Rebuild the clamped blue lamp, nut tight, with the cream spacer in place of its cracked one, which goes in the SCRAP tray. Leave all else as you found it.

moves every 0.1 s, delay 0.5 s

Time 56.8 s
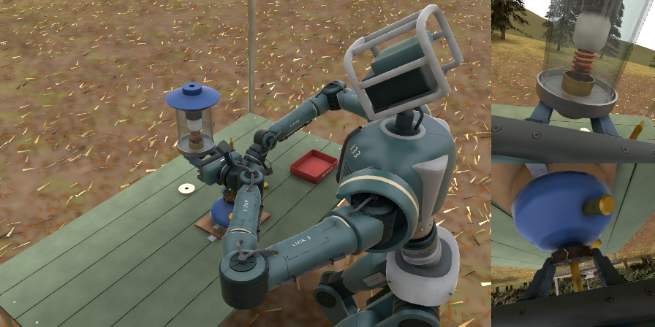C534 R490728535450564442575500434057e578672607 L468663504431500572572500569047e503659389

R500494500
R500487500
R500474500e502485504
R501465500e502482504
R501458500e503480504
R501455500e503481503
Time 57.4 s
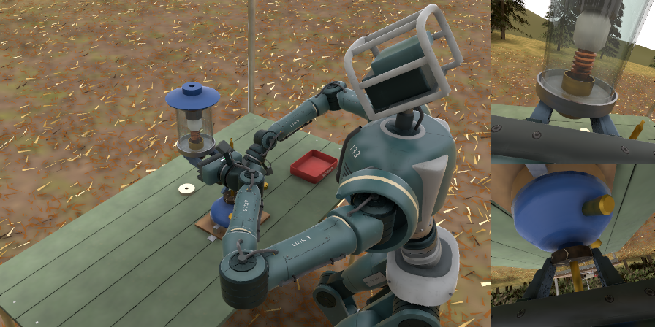C534 R490728535450564442575500434057e578672607 L468663504431500572572500569047e503659389

R501453499e502481502 L501498500
R501453499e502480502
R501453499e502481501
R501454500e501482500
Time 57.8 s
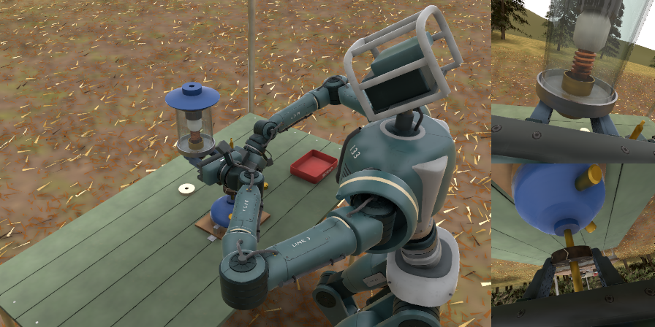C534 R490717535450565443575500434057e578667608 L468663504431500572572500569047e503659389

R501454500500499500500e500481499
R501454500
R501454499
R502454500
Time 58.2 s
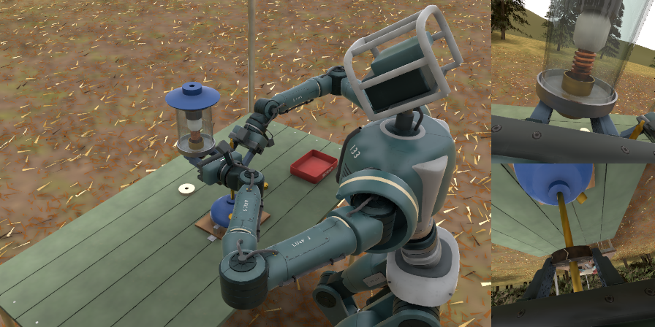C534 R490698535449564443575500434057e580659609 L468663504431500572572500569047e503659389

R506458504
R512465510
R522479521500500500500
R532492530501500499500
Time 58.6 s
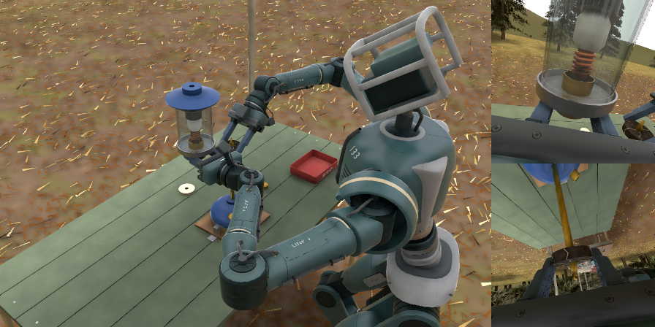C534 R490679535450565442575500434057e580651609 L468663504431500572572500569047e503659389

R538501536
R540506537501499499500e548509511
R538514536e549511508
R536522535501500499500e549514505
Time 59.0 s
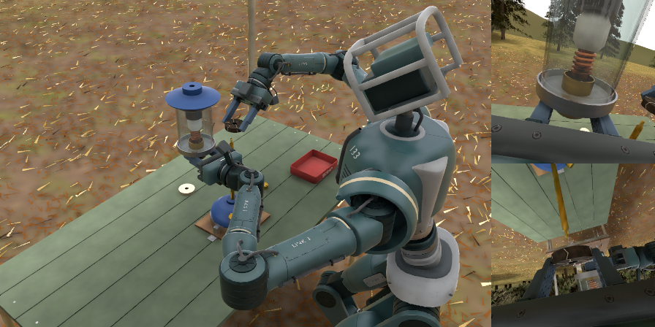C534 R493663538450565443575500434057e581645608 L468663504431500572572500569047e503659389

R533530533502500499500e544514501
R531534530502500498500
R529537528
R529538527501500499500
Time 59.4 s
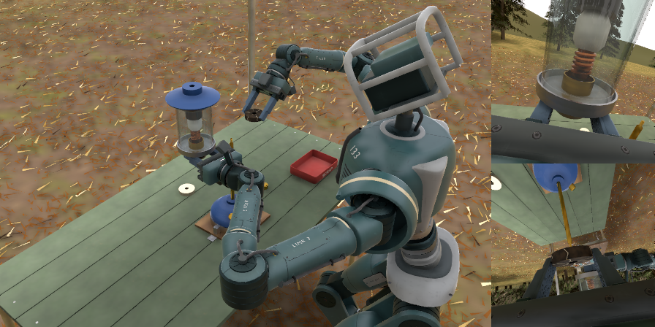C534 R508663553450566443575500434057e598648614 L468663505431500572572500569047e503659389

R528538527501500499500
R528538527502500499500
R528539528
R528538528501500499500
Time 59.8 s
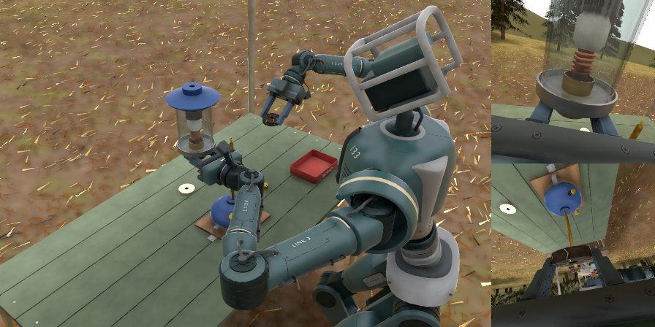C534 R522676566452568445575500434057e617654615 L468663504431500572572500569047e503659389

R528538528501500499500
R528538527502500499500
R528538527502501499500
R528538528
